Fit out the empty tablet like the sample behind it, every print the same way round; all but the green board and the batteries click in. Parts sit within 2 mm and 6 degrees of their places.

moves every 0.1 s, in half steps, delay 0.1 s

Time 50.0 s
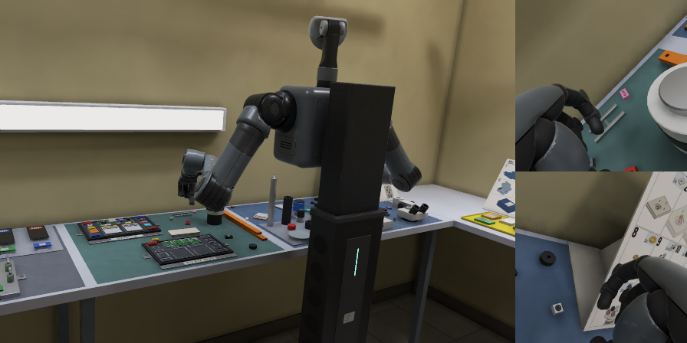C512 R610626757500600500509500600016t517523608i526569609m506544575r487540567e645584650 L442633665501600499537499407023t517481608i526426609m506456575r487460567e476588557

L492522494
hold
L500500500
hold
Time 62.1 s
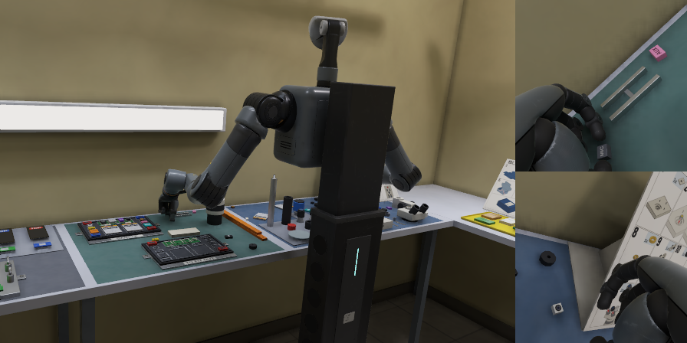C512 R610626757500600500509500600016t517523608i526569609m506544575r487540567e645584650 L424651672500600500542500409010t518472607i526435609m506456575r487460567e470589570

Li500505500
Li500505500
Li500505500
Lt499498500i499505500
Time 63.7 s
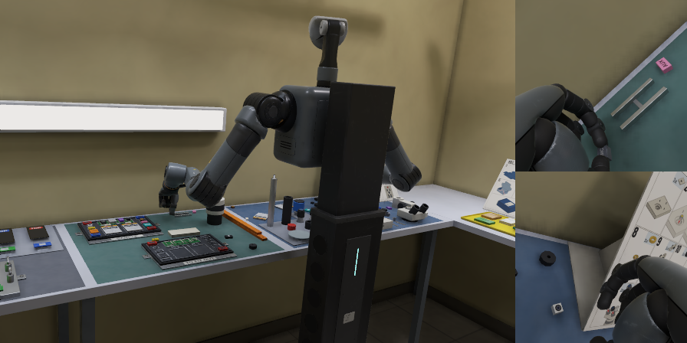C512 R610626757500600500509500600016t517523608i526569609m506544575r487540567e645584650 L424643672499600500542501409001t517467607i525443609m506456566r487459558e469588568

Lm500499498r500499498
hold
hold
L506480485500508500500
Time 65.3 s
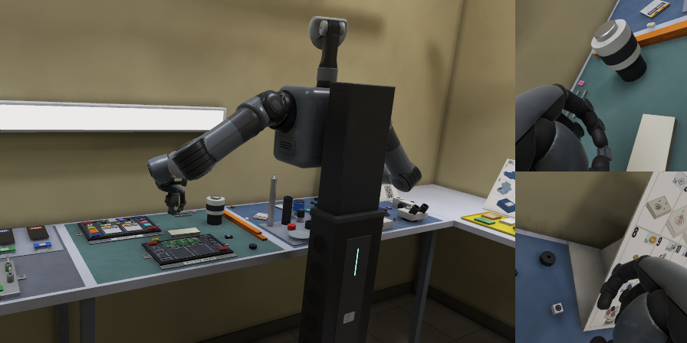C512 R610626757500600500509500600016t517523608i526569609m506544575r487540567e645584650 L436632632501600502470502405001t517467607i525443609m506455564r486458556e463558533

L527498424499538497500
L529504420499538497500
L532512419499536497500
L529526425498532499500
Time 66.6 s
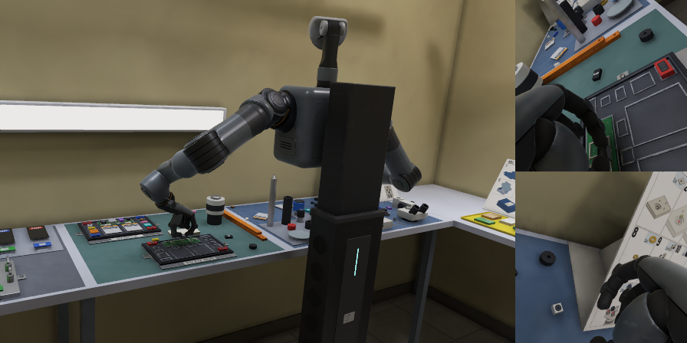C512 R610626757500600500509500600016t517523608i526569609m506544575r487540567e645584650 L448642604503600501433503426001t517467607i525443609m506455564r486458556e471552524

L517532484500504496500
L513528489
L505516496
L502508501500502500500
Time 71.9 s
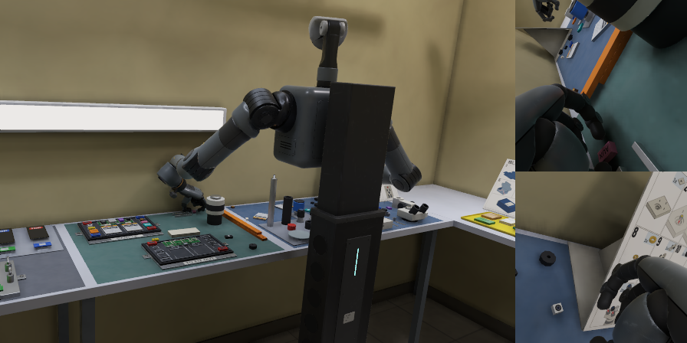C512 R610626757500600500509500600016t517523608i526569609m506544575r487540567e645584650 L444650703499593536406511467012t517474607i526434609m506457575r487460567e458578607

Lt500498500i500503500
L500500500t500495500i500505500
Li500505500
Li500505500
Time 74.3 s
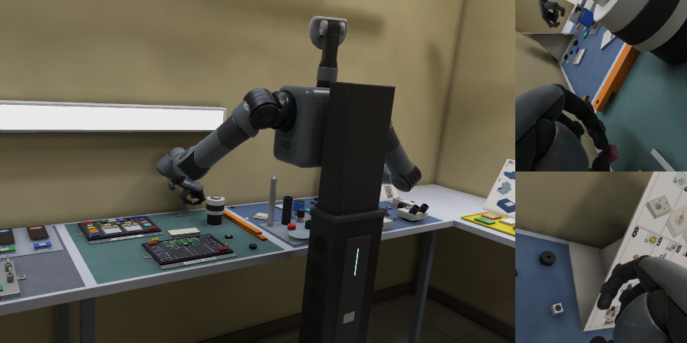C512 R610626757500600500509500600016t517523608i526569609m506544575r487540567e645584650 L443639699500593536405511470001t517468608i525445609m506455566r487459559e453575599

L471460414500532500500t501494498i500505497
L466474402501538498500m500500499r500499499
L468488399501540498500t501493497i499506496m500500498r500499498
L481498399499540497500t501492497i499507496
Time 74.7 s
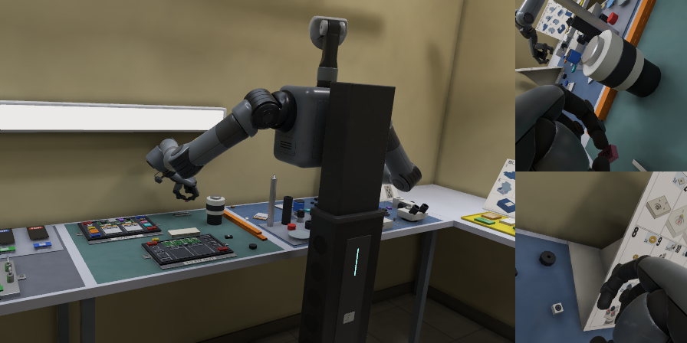C512 R610626757500600500509500600016t517523608i526569609m506544575r487540567e645584650 L437632680508593536401511494001t517468608i525445609m506455566r487458559e448571588

L502500399499540497500t501491496m500500498
L526500401498538499500r500500499
L545498404497536501500e497486430
L558496409497536501500
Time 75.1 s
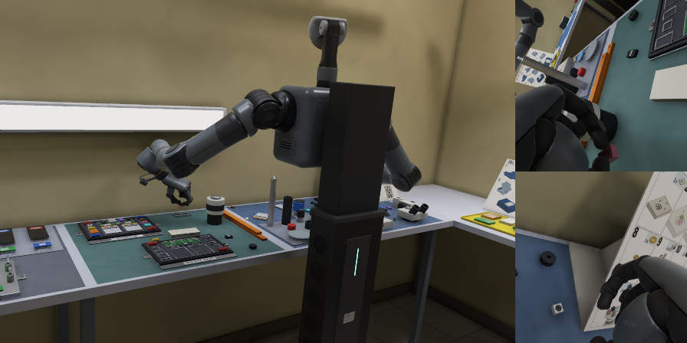C512 R610626757500600500509500600016t517523608i526569609m506544575r487540567e645584650 L440631659518593532403512522001t517468608i525445609m506455564r486458557e447569575

L565498412497536501500
L567506413496536503500
L563512411496538503500
L557520410496538503500
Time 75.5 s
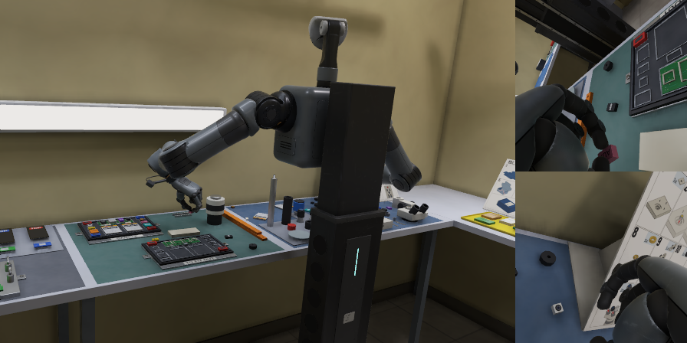C512 R610626757500600500509500600016t517523608i526569609m506544575r487540567e645584650 L454631640524594524412510547001t517468608i525445609m506455563r486458557e449566561

L553526415496538503500
L549530422497534505500t502493497
L543532432498530504500t501495498i499504498
L535526451499522502500m500500501r500500501
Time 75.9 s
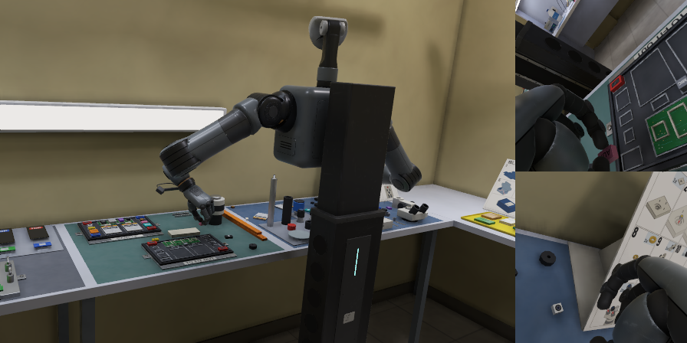C512 R610626757500600500509500600016t517523608i526569609m506544575r487540567e645584650 L465637622526595516427508568001t517468608i525445609m506455563r486458557e451563552

L528520469499514502500m500500502
L516512483r500500502
Lm500500502
hold
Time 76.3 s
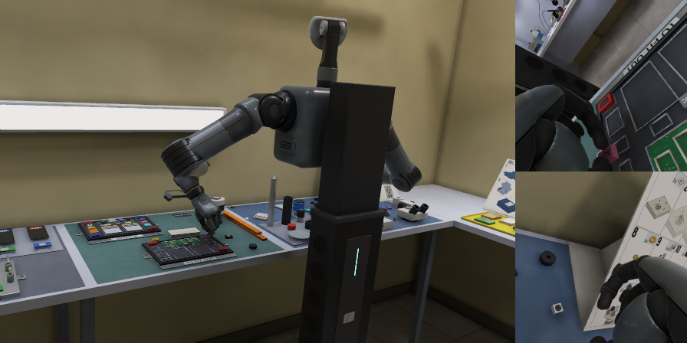C512 R610626757500600500509500600016t517523608i526569609m506544575r487540567e645584650 L470641616526596514434508574001t517468608i525445610m506455565r487458558e452562550

hold
L509516487
L518532475501500503500
L517528482
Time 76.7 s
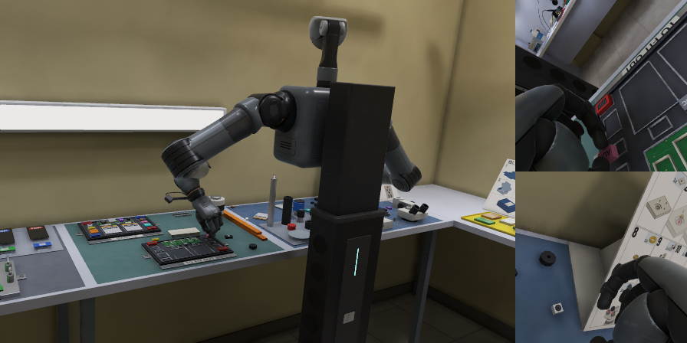C512 R610626757500600500509500600016t517523608i526569609m506544575r487540567e645584650 L472644613526596513433508574001t517468608i525445610m506455566r487458559e453563548

L508516493
L503510499
L502506501
hold
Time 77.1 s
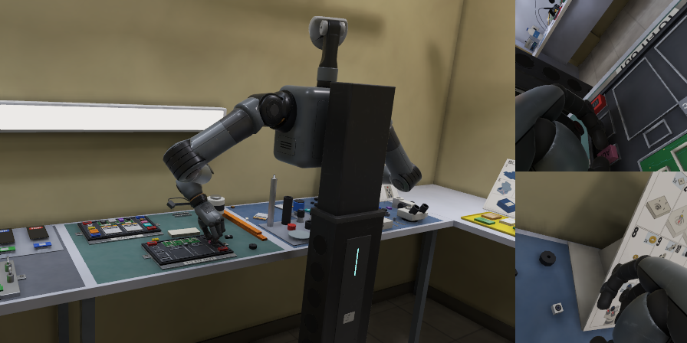C512 R610626757500600500509500600016t517523608i526569609m506544575r487540567e645584650 L473647612525596514433507574001t517468608i525445610m506455566r487458559e454564548

hold
Lt502494497i500505497m500500499r500500499
Lt502493497i500506497m500500498
Lr500500498
Lt502492496i500507496
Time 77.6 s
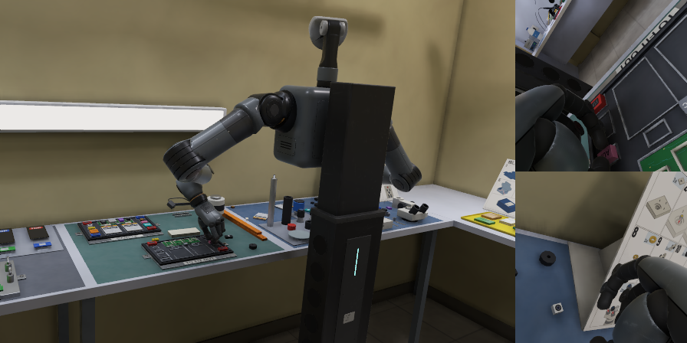C512 R610626757500600500509500600016t517523608i526569609m506544575r487540567e645584650 L473647612525596514433507574001t517468608i525445609m506455565r486458557e454564548

Lt501494497i499506497
Lt501498499i500502499r500500501
Lt500501500i500499500
Lt500502500i500498500
Lt500502500i500497500
Lt500503500i500497500
Lt500504500i500493500m500501504r500501503
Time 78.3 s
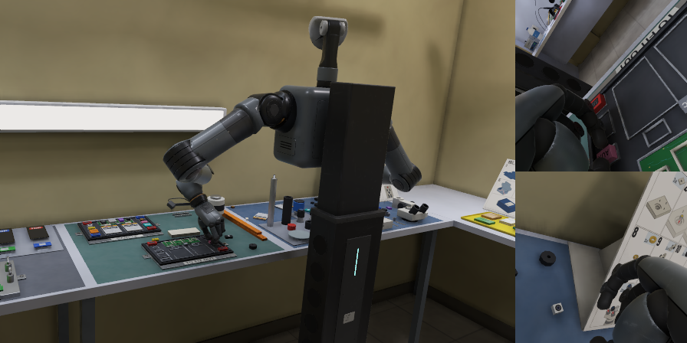C512 R610626757500600500509500600016t517523608i526569609m506544575r487540567e645584650 L473647612525596514433507574004t517470608i525443609m506455564r487458558e454564548

Lt500501500m500501507r500501505
Lt500499500i500497500m500501507r500501505
Lm500500506r500501505
R502500501500502500500 L500498500r500501504
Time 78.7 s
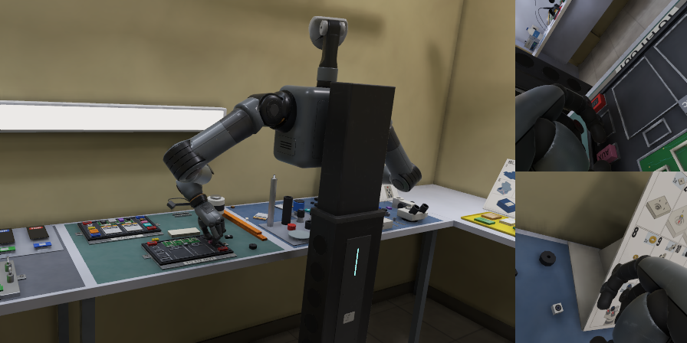C512 R610626757500600500509500600016t517523608i526569609m506544575r487540567e645584650 L473647612525596514433507574007t517471608i525437609m506457572r487459563e454564548

R511502501500508500500t501502499i500498499m500500499r500500499 L500486504500498500500
R521506502500518500500t500501500i500499500m500499500r500501500 L502470510499496502500
R532508504500528500500t500502499i500498499m500500499r500500499 L506454526499490502500m500500501
R538508505500534500500t500500501i500501500m500500501r500500501 L509444546498482504500t500503500i500497500
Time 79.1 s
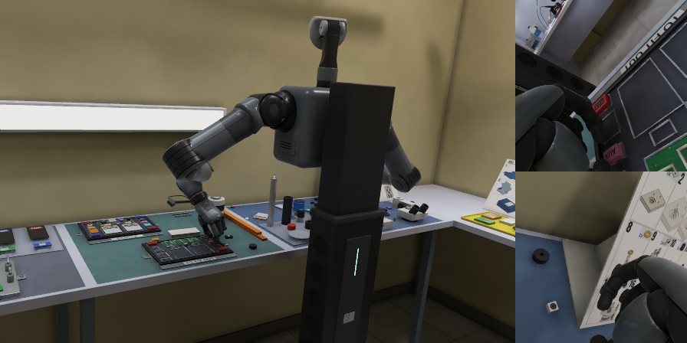C512 R613627757500600500518500598014t517525607i526567608m506543575r487541566e643586650 L474642614524596514432507573007t517471608i525437609m506457574r487460566e453562548

R543508505500536500500 L514440567496474503500t500506500i500494500
R543508505500538500500t500499500i500501501 L520438581495466504500
R545508506501538498500 L522440587495464504500
R545508506501538498500 L524444586495464504500
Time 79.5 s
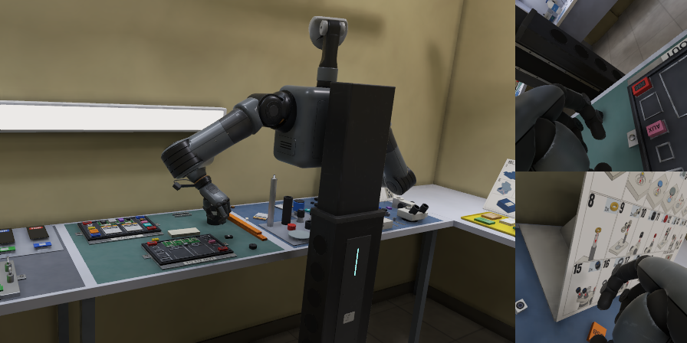C512 R622628758499600500545500590015t517525608i526568609m506544575r487540567e639589650 L477629629518597516417506556015t517476608i526432609m506457575r487460566e451565555

R546508507500538500500 L526448587494464503500
R545510508498538499500 L528448588494462503500
R546510511498536499500e487504525 L531448587494462503500
R546512511501536498500e489502526 L535448582494464503500
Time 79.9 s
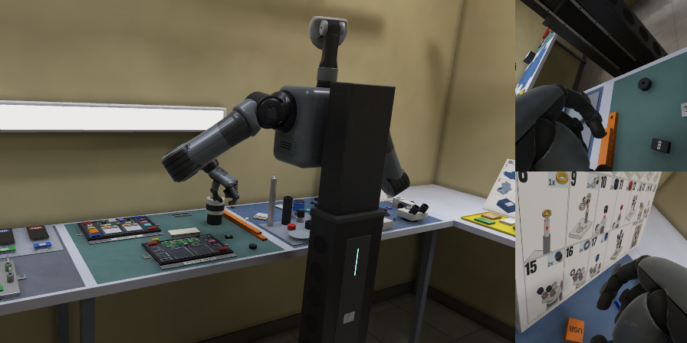C512 R632630760500600499568501573015t517524607i526568609m506544575r487540567e635590654 L482617648510598515405505531016t517476608i526431609m506457575r487460566e450570567

R549512510501538498500e488502527 L542444579494464503500
R551510511500538500500 L547442577494462503500
R550510513500538500500 L556444573492462502500
R550512513501536498500 L563446568493464501500
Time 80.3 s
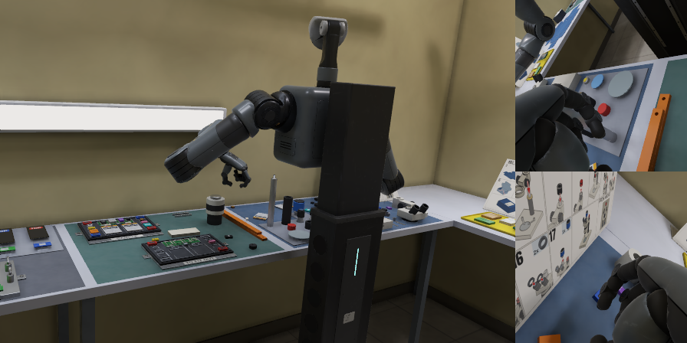C512 R643633763499600500586501551015t517524607i526568609m506544575r487540567e632591661 L491605666504599511400503504016t517476608i526431609m506457575r487460566e449573582

R551514511501536498500 L572450564493464501500
R553516510501538498500 L579458560493464501500
R549522510500534500500 L584466559493464501500
R544528507500530500500 L585472557493464501500
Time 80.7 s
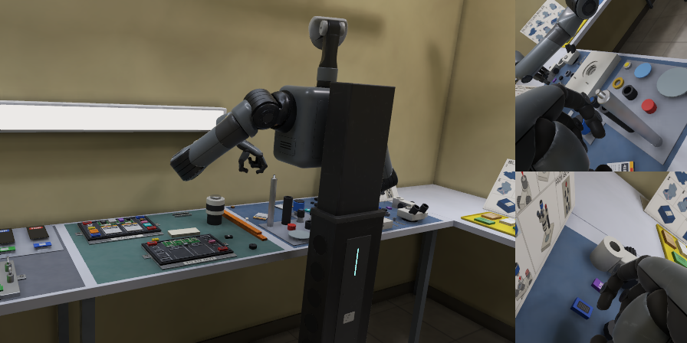C512 R654636766500600500597500525015t517524607i526568609m506544575r487540567e629589669 L507595680501600505403502477016t517476608i526431609m506457575r487460566e453575599

R536530505501524498500 L578476558496466500500e536510572
R526526503501516498500 L566476554496470500500e538508565
R513516500 L546478541496478498500
R503504499500502500500 L528482529498486499500
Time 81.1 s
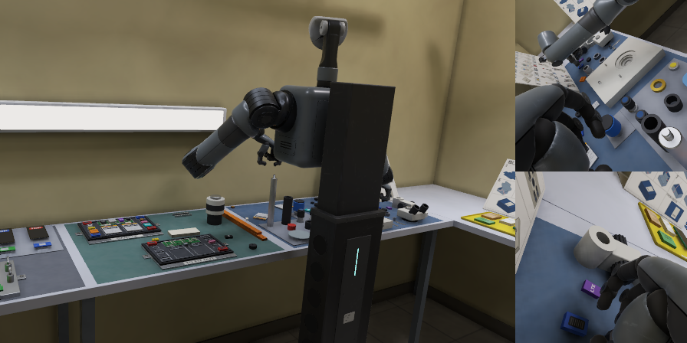C512 R661642767500600500599500510015t517524607i526568609m506544575r487540567e627588674 L523590692500600501411500455016t517476608i526431609m506457575r487460566e459576613

R498498499 L510490515500492500500
hold
hold
L500500500
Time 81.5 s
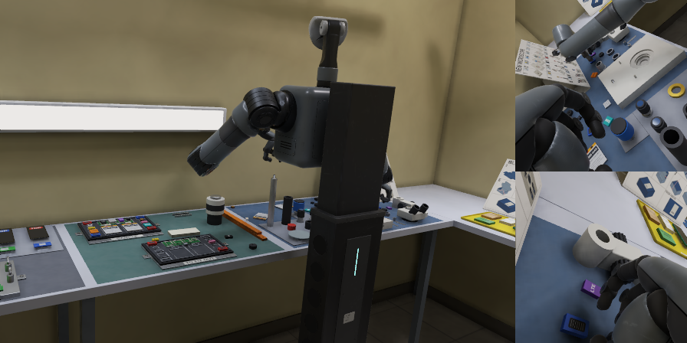C512 R661643767500600500600500510015t517524607i526568609m506544575r487540567e627588674 L525588695500600500413500450016t517476608i526431609m506457575r487460566e460576616

R501502503
R501512512
R500522521
R500526516
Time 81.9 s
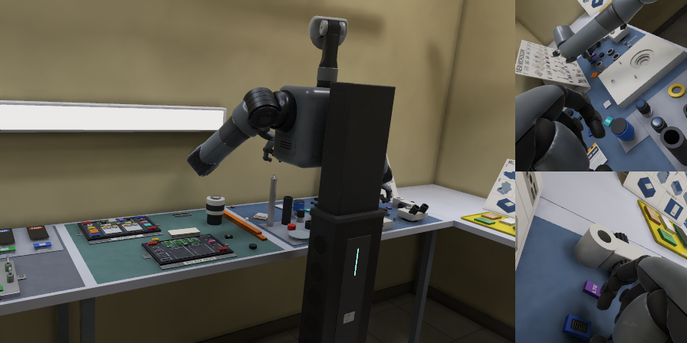C512 R661644769500600500600500510015t517524607i526568609m506544575r487540567e626587677 L525588695500600500413500451016t517476608i526431609m506457575r487460566e460576616

R499524506
R500518500
R501512498
hold
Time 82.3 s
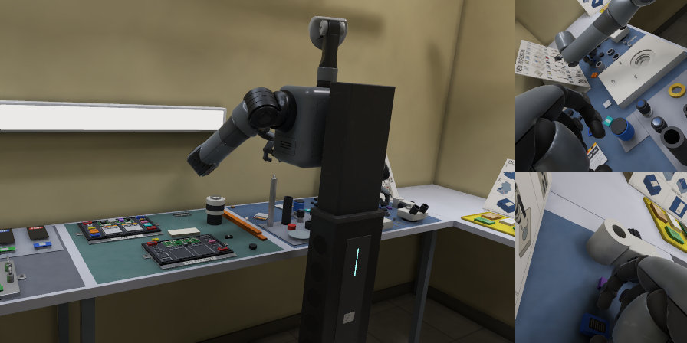C512 R661649770500600500600500510015t517524607i526568609m506544575r487540567e625587678 L525588695500600500413500451016t517476608i526431609m506457575r487460566e460576616

hold
Rt500502500i500497500
R500500500t500505500i500495500
Ri500495500
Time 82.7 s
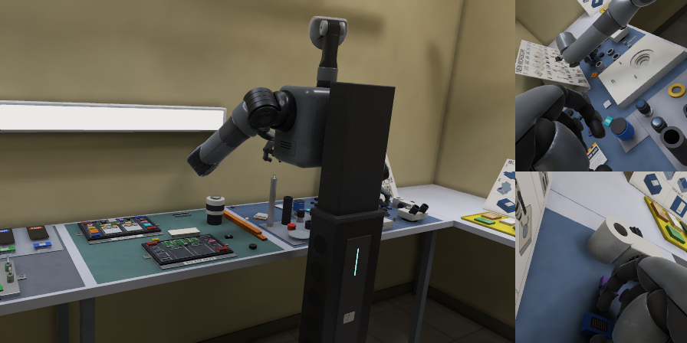C512 R661650770500600500600500510012t517526607i526565609m506544575r487540567e625587678 L525588695500600500413500451016t517476608i526431609m506457575r487460566e460576616

Ri500495500
Ri500495500
Rt500501500i500495500
Rt500502500i500495500
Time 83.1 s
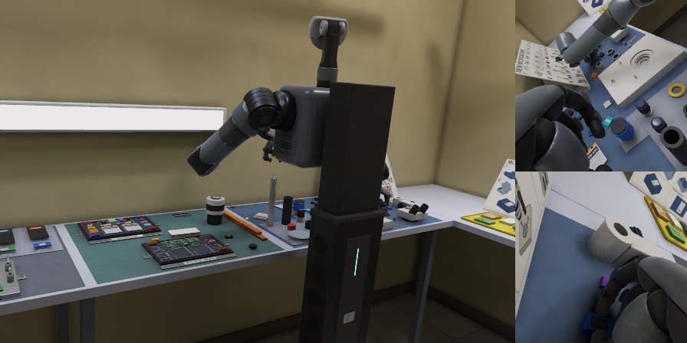C512 R661650770500600500600500510006t517529607i525560609m506544575r487540567e625587678 L525588695500600500413500451016t517476608i526431609m506457575r487460566e460576616

Rt500500499i500499499m500500499r500500499
Rt501503498i500497497m500500497r500500497
Rt501506497i500495496
Rm500500497r500500497
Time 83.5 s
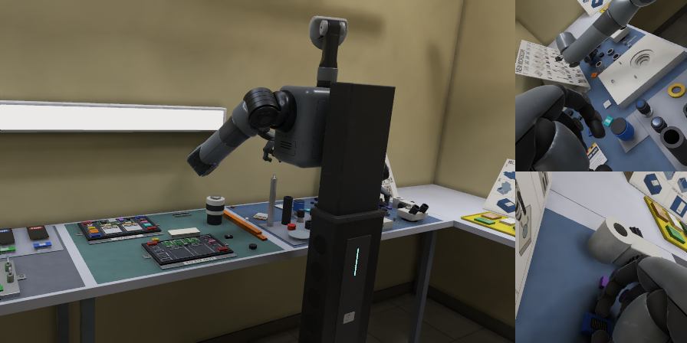C512 R661650770500600500600500510005t517530607i525559609m506544573r487540565e625587678 L525588695500600500413500451016t517476608i526431609m506457575r487460566e460576616

R500494500t501507498i500493497m500500497r500500497
R500486500m500500497r500500497
R499476497m500500497r500500497
R501472494m500500497r500500497
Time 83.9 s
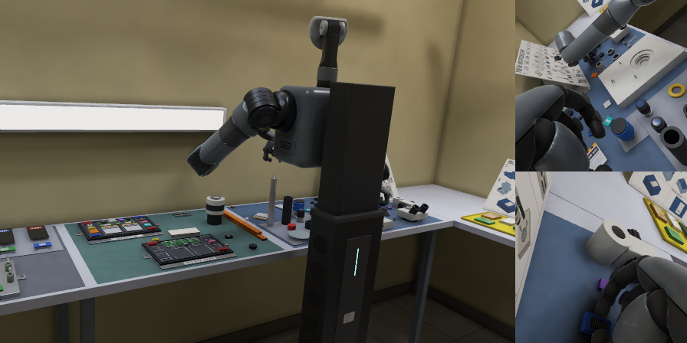C512 R661647770500600500600500510005t517530607i525559609m506544569r487540561e625587678 L525588695500600500413500451016t517476608i526431609m506457575r487460566e460576616

R502470492
R501472494m500500497r500501497
R499482497
hold
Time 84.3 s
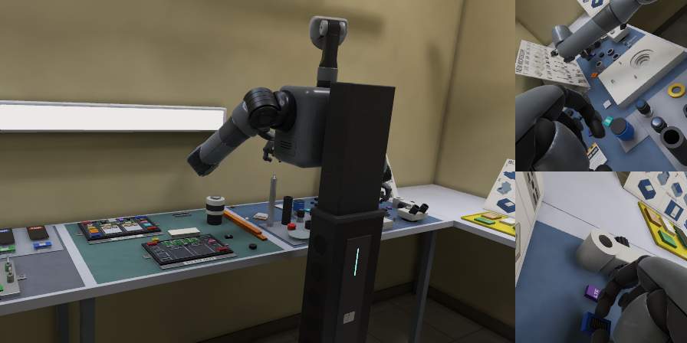C512 R661641769500600500600500510005t517530607i525559609m506544566r487541557e626587676 L525588695500600500413500451016t517476608i526431609m506457575r487460566e460576616

Rm500501498r500501499
hold
L499502497t500501500i500498500
L490508493500492500500
L478516486500482500500
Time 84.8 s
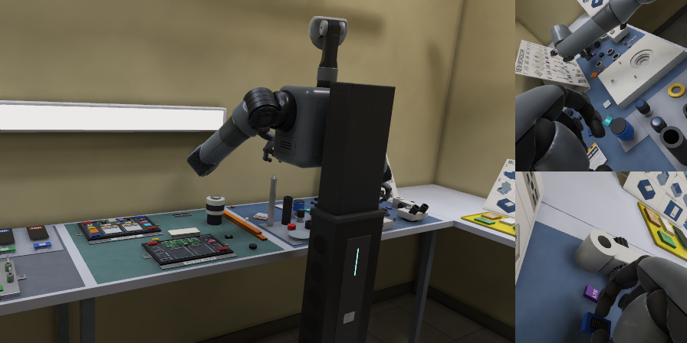C512 R661641769500600500600500510005t517530607i525559609m506545564r486542556e626587676 L524589694500600500414500449017t517477608i526430609m506457575r487460566e460576614

L467522482503472499500
L460526481503464499500
L455528483502462501500
L456526485502462501500
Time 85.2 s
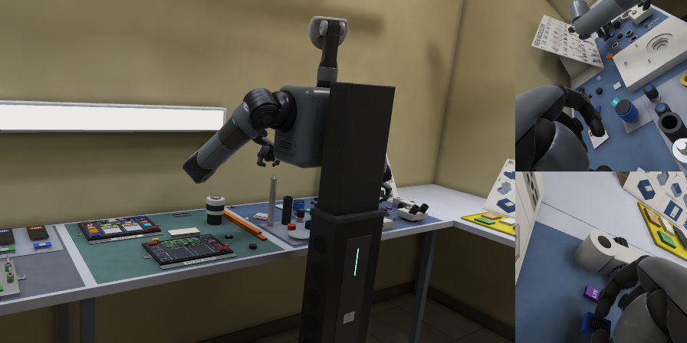C512 R661641769500600500600500510005t517530607i525559609m506545564r486542556e626587676 L516594690500600502429501429017t517477608i526430609m506457575r487460566e459580602

L456524490502462501500
L456522493502462501500
L455520494502462501500
L455518494504462502500
